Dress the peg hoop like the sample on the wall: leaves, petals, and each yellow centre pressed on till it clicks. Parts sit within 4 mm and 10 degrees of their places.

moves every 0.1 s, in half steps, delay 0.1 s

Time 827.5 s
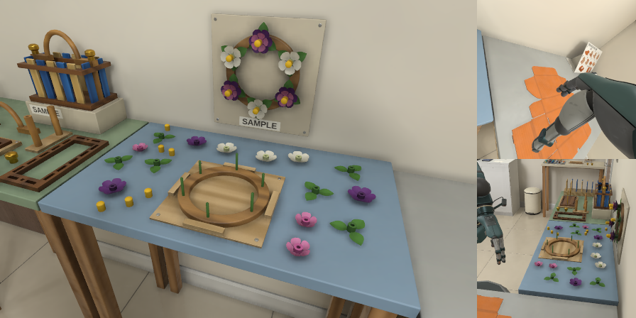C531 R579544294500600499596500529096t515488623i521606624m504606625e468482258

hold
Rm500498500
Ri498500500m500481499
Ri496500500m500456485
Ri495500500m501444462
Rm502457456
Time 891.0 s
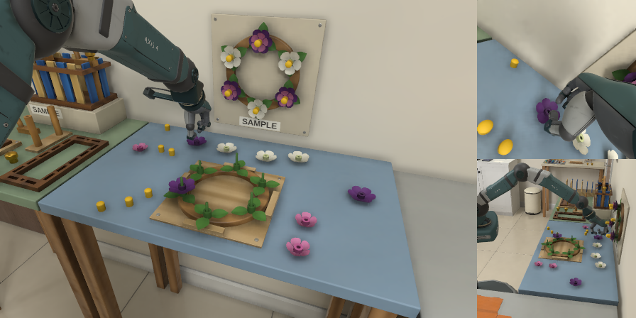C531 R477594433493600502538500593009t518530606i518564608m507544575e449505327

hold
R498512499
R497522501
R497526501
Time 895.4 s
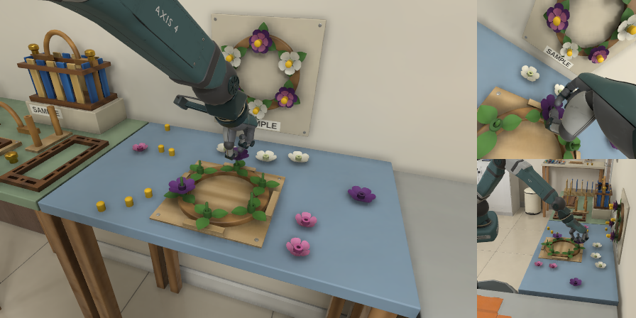C531 R504587394496600503557500582003t518533607i518558608m507544565e454487303

R500520500497494497500
hold
R500500500
hold
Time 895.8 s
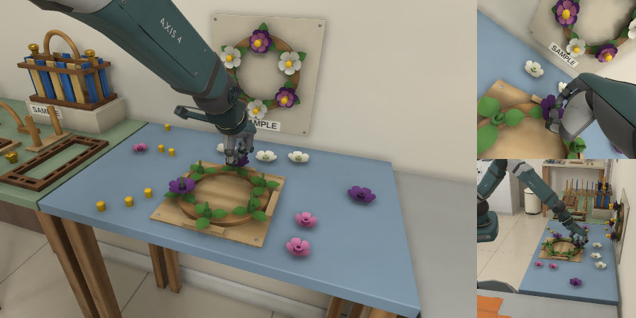C531 R504590394498600501554500584003t518533607i518558608m507544565e455488305

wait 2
Rt500501499i500499499
Rt500501500i500499500
Rt500498500i500502500
Rt500497500i500503500
Ri500504500
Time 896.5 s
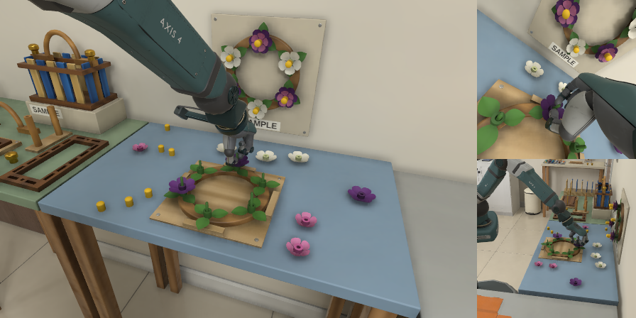C531 R504590394498600501554500584003t518533607i518559608m507544565e455488305

Rt500499500m500499504
R500488500m500500506
R500464500t500501500m499500506
R507450505500502500500t500499500i500502500m499500505
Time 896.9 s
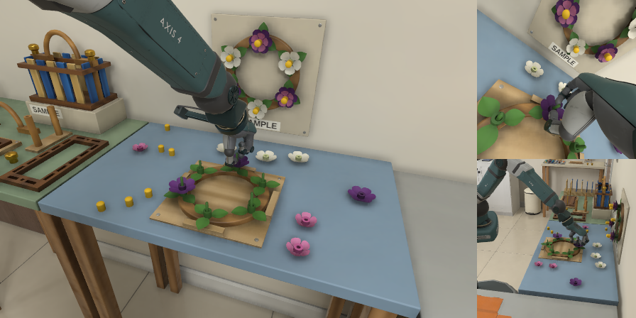C531 R504590394498600501554500584007t518531607i518562608m507543568e455488305

R519454517501506503500
R536482534503510503500m500500502
R553520550504512506500m500500501
R564548559504514506500
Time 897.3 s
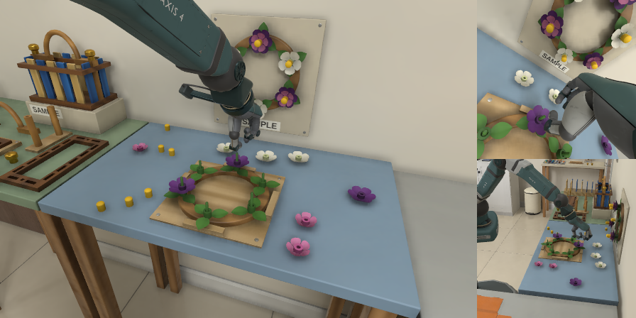C531 R508582398496600503558500582009t518530607i518564608m506543573e456488304

R566556560506514507500m500500501
R555544549505512504500
R540530534504508502500
R525516519
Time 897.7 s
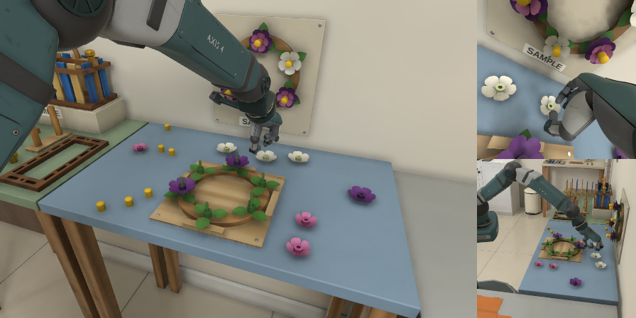C531 R521591410492600505565501576009t518530607i518564608m506543574e465501316

hold
hold
R500500500
hold
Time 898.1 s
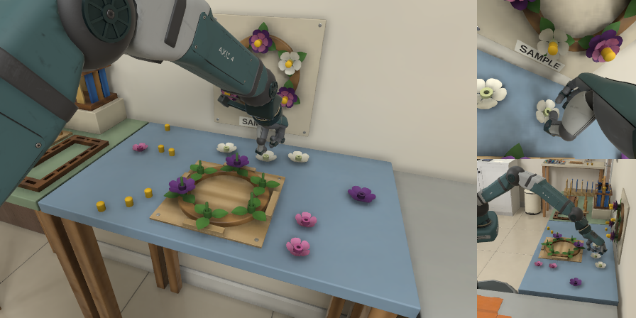C531 R524593412492599506566501575009t518530607i518564608m506543574e467505318

R499508502
R497516501
R497524501
R497526501
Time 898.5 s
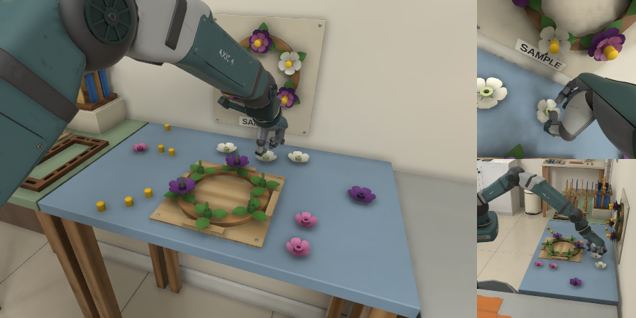C531 R524595413492599507566500575009t518530607i518564608m506543574e467505319

R497518503
R499508502
Ri499500500
R500502500500500500500t500505500i500495500
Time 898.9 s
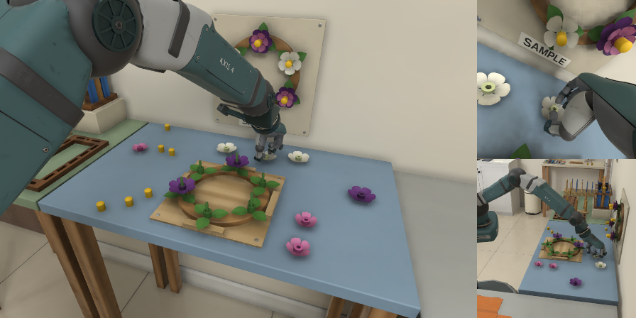C531 R523598413492599507566500575009t518530607i518564608m506543574e468507320

hold
Ri501495500
Ri501495500
Rt500499499i500498499m500500499
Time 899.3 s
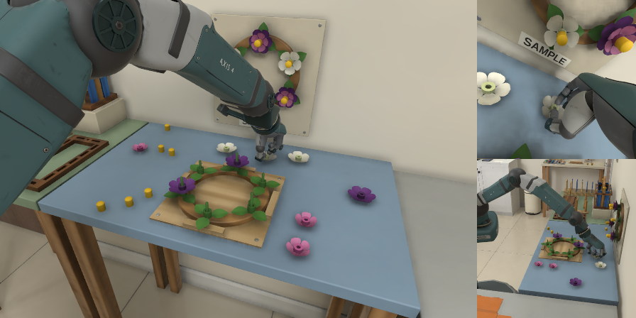C531 R523599413492599507566500575003t518533607i518560608m506543574e468507320

Rt500501498i500497498m500500497
hold
Rt500504498i500497499m500500497
Rm500500497
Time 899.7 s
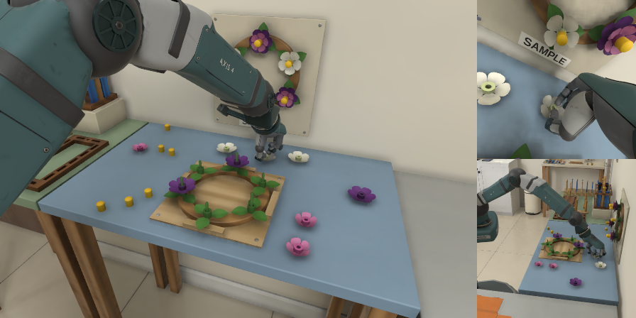C531 R523599413492599507566500575003t518533606i518559607m506543572e468507320

Rm500500497
Rm500500497
R501500498m500500497
R499494491
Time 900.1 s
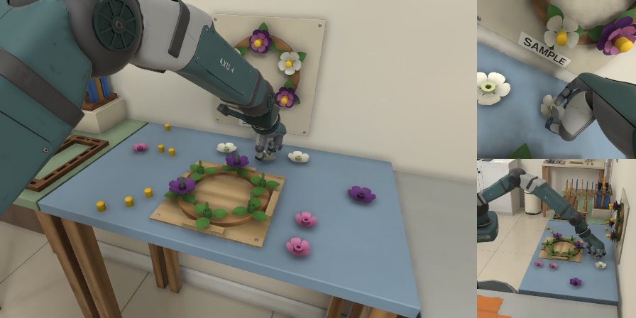C531 R523599413492599507566500575003t518533606i518559608m506543569e468507320

R500484478500502500500m500500497
R498470452500504500500
R498462426500508500500
R498456412500508500500
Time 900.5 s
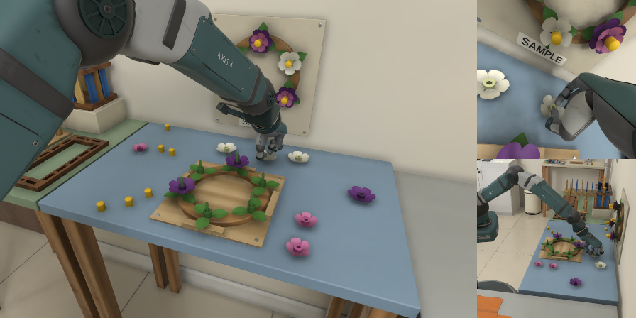C531 R523596408492599507567500574003t518534606i518559608m506543565e466502316

R499454409500508500500
R499454413500510500500
R498458421499508502500
R499468441497506501500
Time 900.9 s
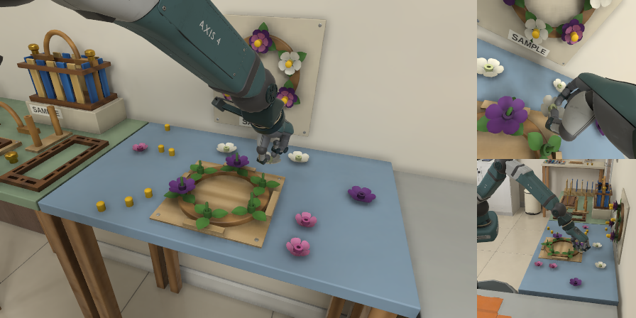C531 R523586390493599508572499570003t518534606i518559608m506543565e461489303

R501480461497504501500
R502490479
hold
hold
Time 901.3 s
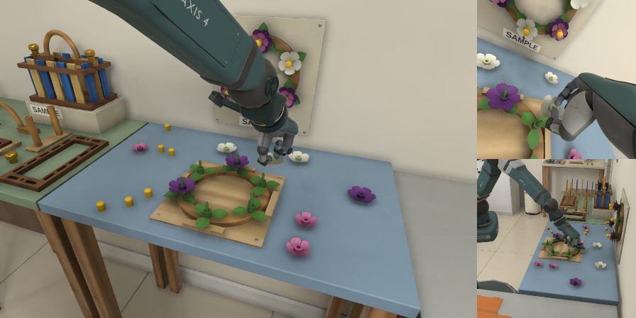C531 R522582381493599508574500567003t518534606i518559608m506543565e458484296

hold
hold
R486508492
R474516485500498500500
R478520486t501502499i501496498m500501500
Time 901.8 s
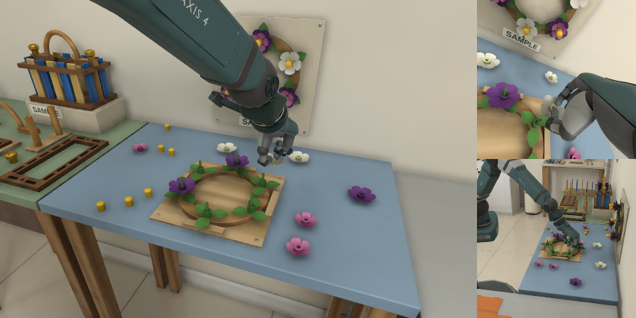C531 R521582380493599507574500567003t518534606i518559608m506543565e458484296

R490522494
R496524498498498499500m500501501
R496526498497494497500t500502499
R497524501494488493500
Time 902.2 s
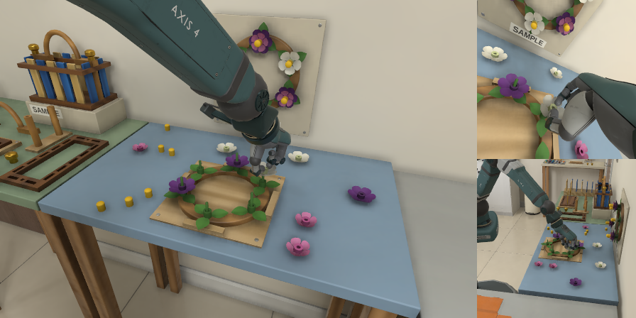C531 R518587378493600507573500568003t518533606i518559608m506544565e457484296

R499520502492484492500
R501510503494488493500
hold
hold
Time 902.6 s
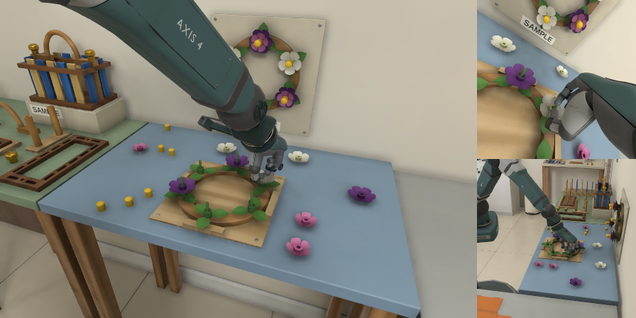C531 R518591378497600502567500575003t518533606i519559608m506545566e459485298

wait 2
Rt500501499i500498499
Rt500501500i500499500
Rt500499500i500501500
Rt500497500i500503500
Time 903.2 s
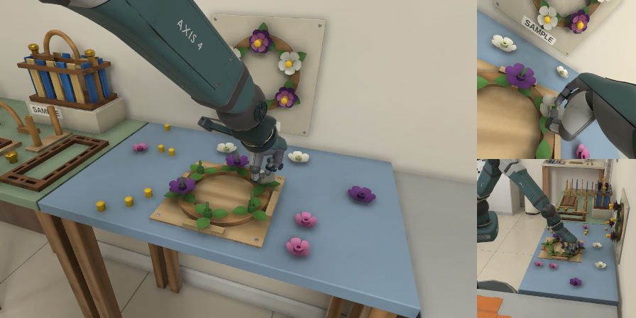C531 R518591378498600502566500575003t518533606i518559608m506545566e459485298

hold
Rt500499500i500503500m500499504
R500498500m500499505
R498484499t499501500m500500506
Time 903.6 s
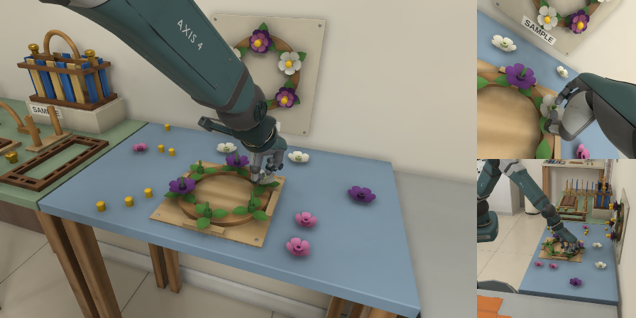C531 R518591378498600502566500575007t518531606i518561608m506544566e459485298

R503470499t499499500i499502500m500500505
R525474497500502500500
R552490496498506499500m500500502
R578506494496506498500m500500501
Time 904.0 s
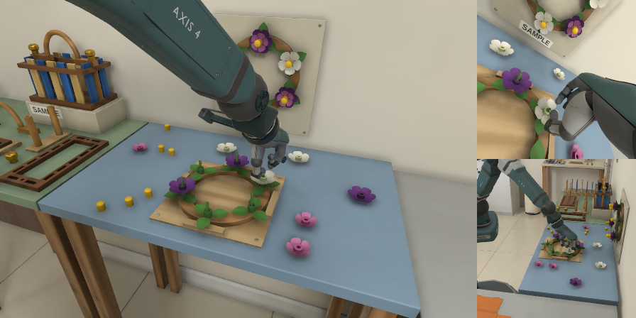C531 R520586378498600502567500574008t518531606i518564608m506544573e458484296

R594512492495506496500
R604516489496506494500
R607518488496504494500
R607518488496504494500
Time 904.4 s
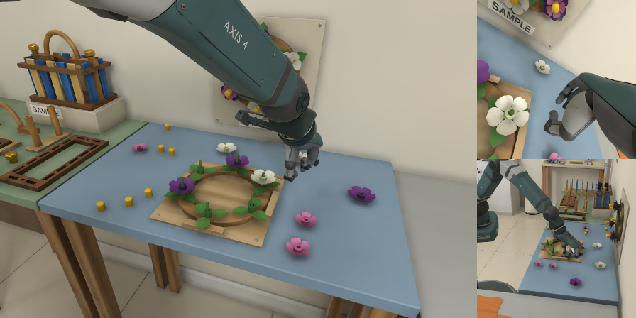C531 R539588376500600499570501571009t518530606i518564608m506544574e467491300

R606518490496504494500
R600516490496504494500
R591514490
R568508492497502497500
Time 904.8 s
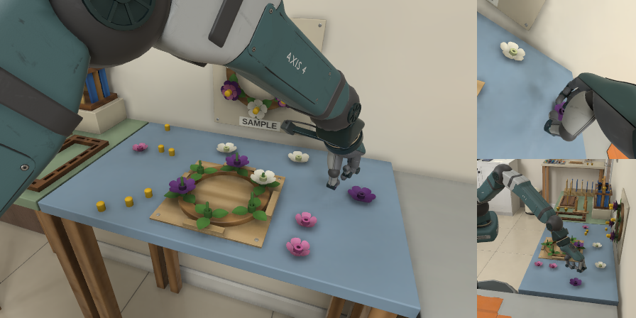C531 R560592375503600496572501569009t518530606i518564608m506544574e479501303

R546504493499504497500
R521502496
R508500497
hold
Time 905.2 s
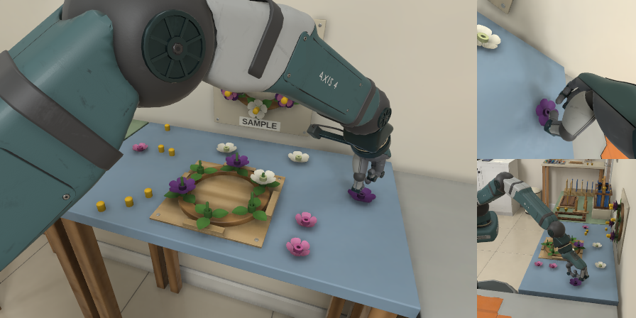C531 R571593373504600495574500568009t517530606i518564608m506544574e485507304

hold
R498512499
R498522499
R500526500500500500500
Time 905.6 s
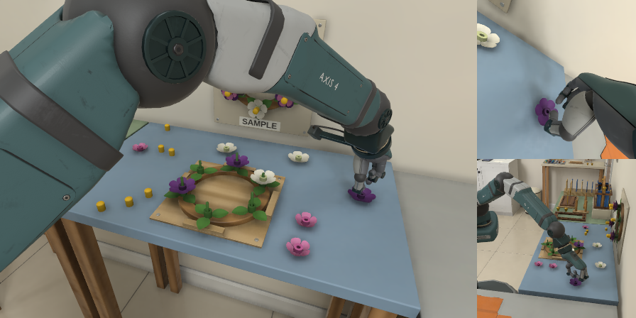C531 R571594373505600495574500568009t517530606i518564608m506544574e485508304

R500522500
hold
R500504500
Rt500505500i501495500
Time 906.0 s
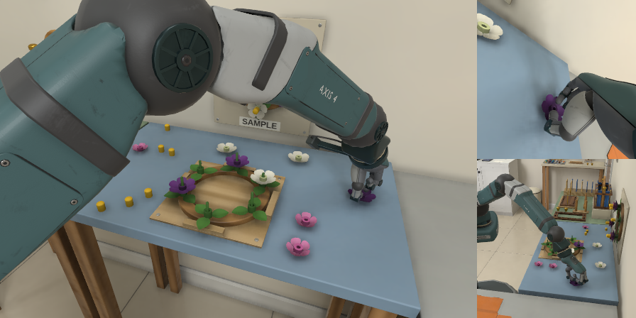C531 R571598373505600495574500568008t517530606i518564608m506544574e486509305

hold
Ri500495500
Ri500495500
Rt500498499i500498499
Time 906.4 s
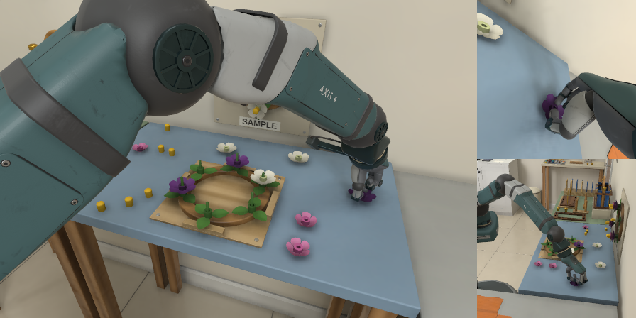C531 R571599373505600495574500568003t517534607i518560608m506544574e486509305

Rt501501498i501497498m500500498
Rm500500497
Rt501504499i501497499m500500497
Rm500500497
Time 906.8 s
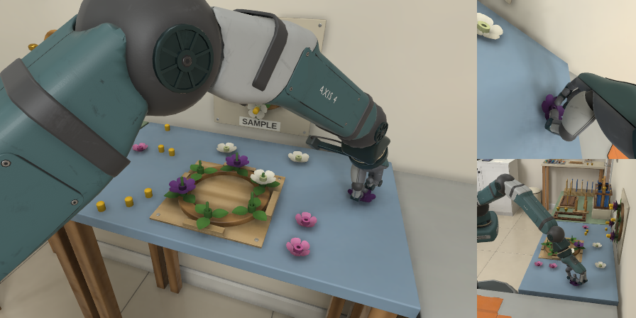C531 R571599373505600495574500568003t518533606i519559608m506544572e486509305

Rt500503499m500500497
Ri500496498m500500497
R498500499m500500497
R490492498
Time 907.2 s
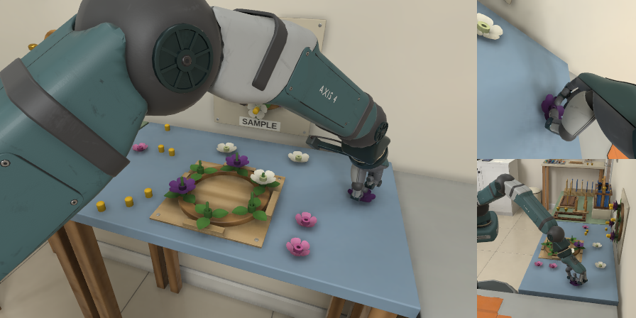C531 R571598373505600495574500568003t518533606i519559608m506544569e486509305

R478484495500498500500m500500497
R451474488500496500500
R425468482500494500500
R407466479500494500500
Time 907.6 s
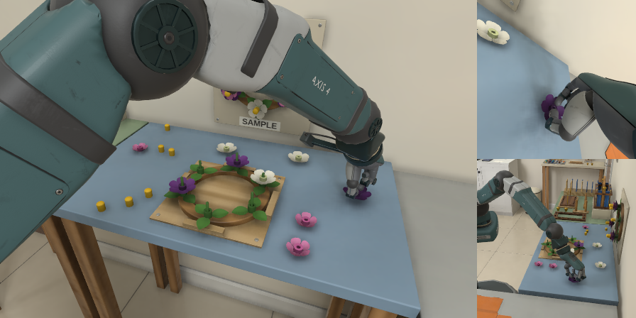C531 R566596372505600495573500569003t518533607i518559608m506544565e482504303

R400468480500492500500
R400468480499492502500
R398468479499492502500
R398470479499490502500
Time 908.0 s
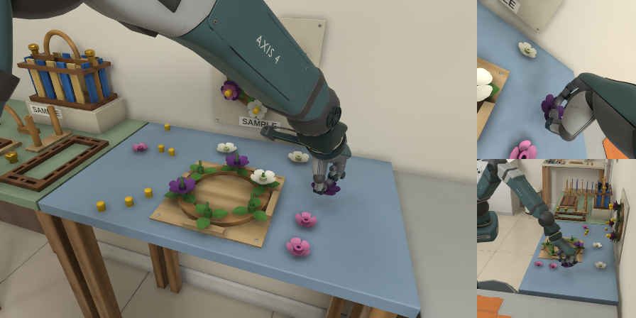C531 R546589367506600496569499572003t518533607i518559608m506544565e469490297

R398472479499490502500
R404474481499490502500
R414476484499490502500
R436482488499492502500
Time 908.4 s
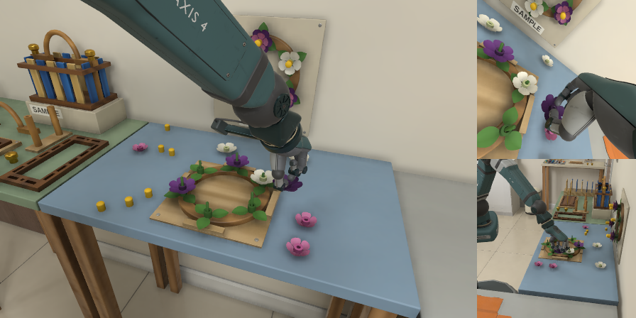C531 R526583362506600496564499577003t518533607i518559608m506544565e456480288

R457488493499494502500
R479494498
R491498501
hold
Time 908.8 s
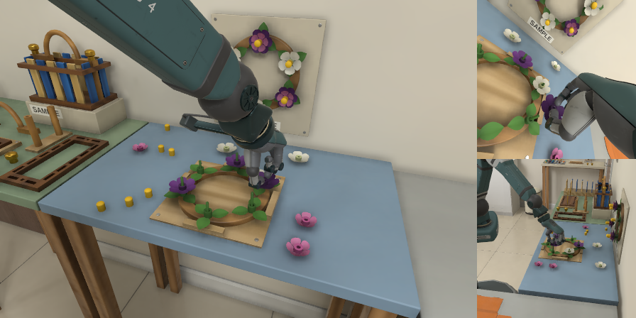C531 R516580360506600496561499580003t518533607i518559608m506544565e449477284

R499500502
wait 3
R499500502
hold
hold
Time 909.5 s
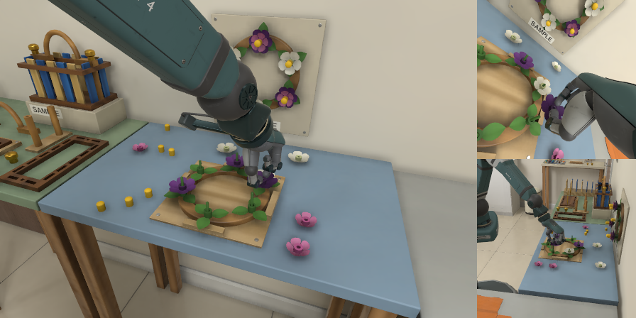C531 R515580361505600496560500580003t518533607i518559608m506544565e449477284

hold
R484502491500498500500
R471506486500496500500
R475510487t499503498i501497498m500501500
R488516493
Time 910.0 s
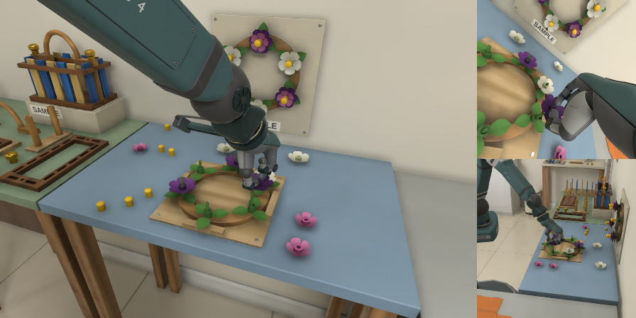C531 R512580359506600496559500580003t518533607i518559608m506544565e448476282

R496524498499502502500
R498526499503506503500m500500501
R501528498508516508500
R503528499510524513500
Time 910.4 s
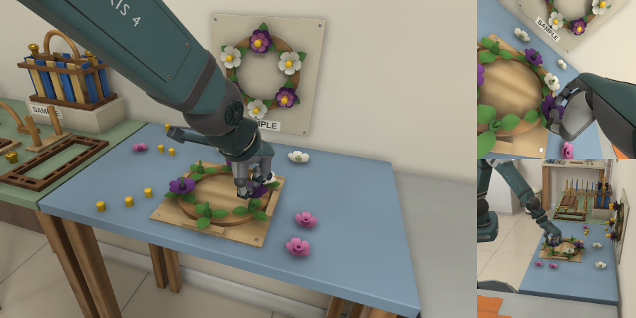C531 R511585358504600497561500580003t517533606i519559608m506544565e448477283

R501526498512524514500
R501518498511520511500
R501508498507512505500
hold
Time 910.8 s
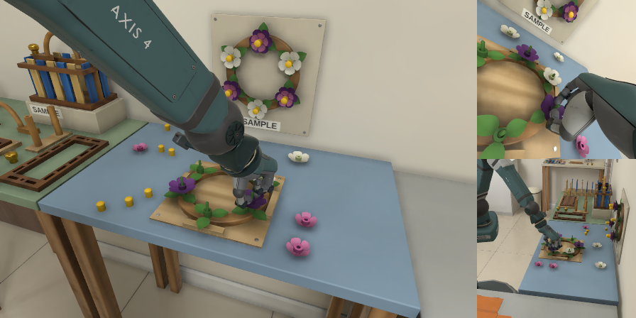C531 R511590358496600504573500569003t517533606i519559608m506544566e451478285

hold
hold
Rt500501499i500498499
Rt500499500i500499500
Rt500498500i500502500
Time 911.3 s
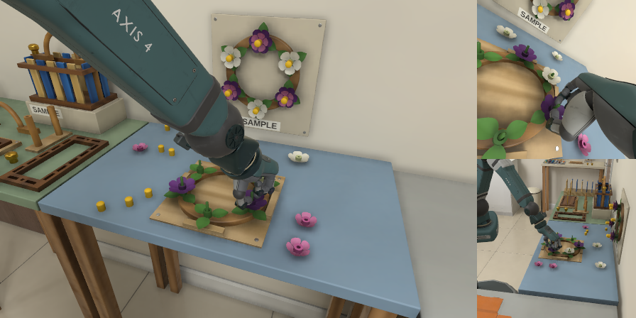C531 R511590358496600505574500567003t517533606i519559608m506544566e451478286

Rt500497501i500503500
Rt500499500i500504500m500500501
Rm500499505
R500488500i499501500m500500506
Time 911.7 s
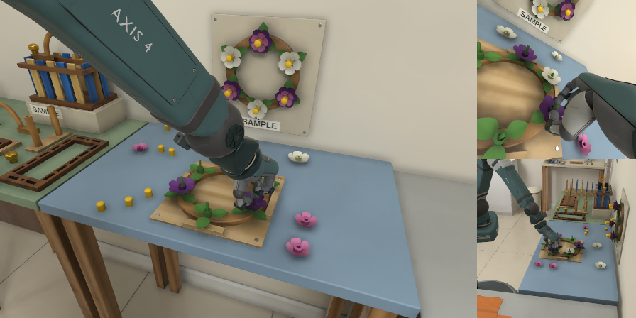C531 R511590358496600505574500567007t517531607i519561608m506544566e451478286

R500466500m500500506
R506448511t500498500i499502500m500500504
R518442529498496499500m500500502
R534458553496494498500i500501500m500500502
